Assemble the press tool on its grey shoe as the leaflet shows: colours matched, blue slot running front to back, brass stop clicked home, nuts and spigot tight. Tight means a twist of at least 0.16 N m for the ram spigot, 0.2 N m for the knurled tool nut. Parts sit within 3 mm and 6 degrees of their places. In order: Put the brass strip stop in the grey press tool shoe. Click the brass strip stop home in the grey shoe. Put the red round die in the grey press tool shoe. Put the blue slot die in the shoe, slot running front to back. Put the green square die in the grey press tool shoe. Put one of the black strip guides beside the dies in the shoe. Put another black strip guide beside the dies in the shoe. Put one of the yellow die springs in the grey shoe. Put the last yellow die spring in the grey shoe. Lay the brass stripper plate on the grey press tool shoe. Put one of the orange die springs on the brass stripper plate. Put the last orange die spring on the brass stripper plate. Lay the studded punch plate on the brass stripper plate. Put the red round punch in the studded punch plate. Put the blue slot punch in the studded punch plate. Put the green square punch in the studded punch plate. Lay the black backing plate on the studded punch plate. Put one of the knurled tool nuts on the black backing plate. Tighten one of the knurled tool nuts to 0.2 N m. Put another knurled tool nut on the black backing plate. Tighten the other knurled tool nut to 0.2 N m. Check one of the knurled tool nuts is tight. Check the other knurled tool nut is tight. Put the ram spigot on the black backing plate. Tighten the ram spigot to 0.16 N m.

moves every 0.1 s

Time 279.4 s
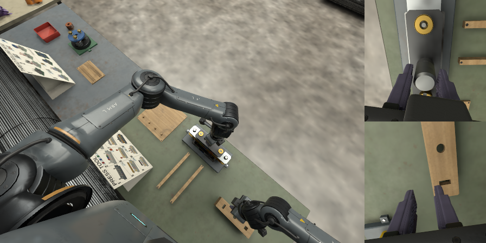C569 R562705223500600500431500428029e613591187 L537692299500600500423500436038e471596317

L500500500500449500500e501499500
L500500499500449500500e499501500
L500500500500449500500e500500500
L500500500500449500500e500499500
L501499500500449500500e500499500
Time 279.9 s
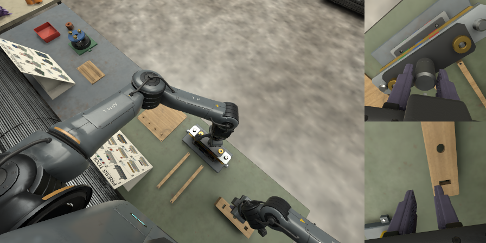C569 R562705223500600500431500428029e613591187 L537692299500600500500500400038e472596317

L500500500500449500500e499501500
L500500500500449500500e499501500
L500500500500461500500
L500500500500481500500
hold
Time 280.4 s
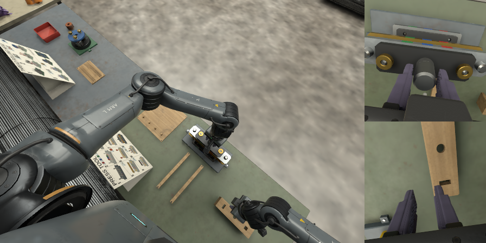C569 R562705223500600500431500428029e613591188 L537692299500600500568500427038e471597317

hold
L500500500500501500462
hold
hold
hold
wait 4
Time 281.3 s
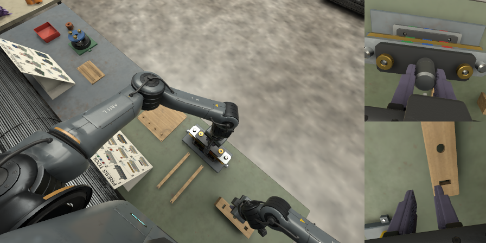C569 R562705223500600500431500428029e613591188 L537692299500600500568500427031e471597317

L500500500500512500500
L500500500500534500500
L500500500500549500500e506485503
L500500500500553500500
L500500500500553500500
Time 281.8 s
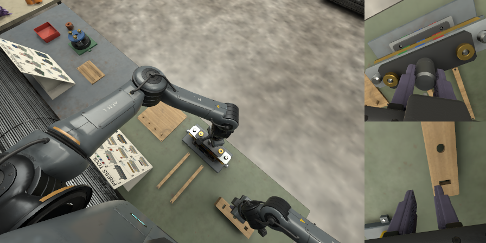C569 R562705223500600500431500428029e613591187 L537692299500600500511500401031e473592318

L500500500500554500500e508483501
L500500500500554500500
L500500500500554500500
L500500500500554500500
L500500500500554500500e512482497
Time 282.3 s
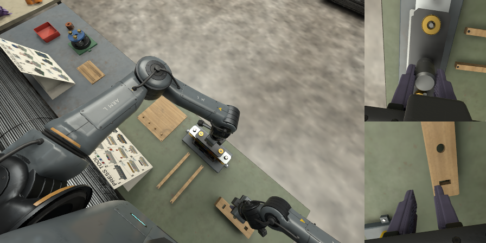C569 R562704223500600500431500428029e613591187 L537692299500600500420500440031e477583318

L500500499500554500500
L500500499500554500500
L500500500500554500500
L500500500500554501500
L500500500500554500500e507490496
